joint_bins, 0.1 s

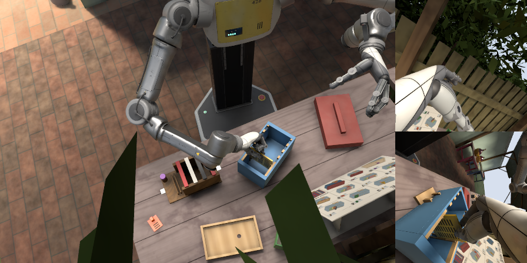R joints 39 45 -49 93 -79 55 66, 556 -53 148, 48 41 -78, -66 75 0, 0, tips 17 42 134, 17 59 136, 7 48 68, -11 47 60. L joints 53 72 -34 136 32 -53 136, 623 150 594, 42 -85 -30, -91 -40 -13, 104, tips 9 10 133, 25 -112 135, 6 -113 135, -11 -113 131. Torso joints 811. Base. Camera 1016 -275 1405, -45 0 -90, 22 97 -11

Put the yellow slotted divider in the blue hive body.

127 127 128 126 128 127 125 0 128 128 128 128 128 128 128 128 128 128 128 128 128 128 128 128 128 128 128 255 128 128 128 128 128 128 128 128 128 128 128 128 128 128 128 128
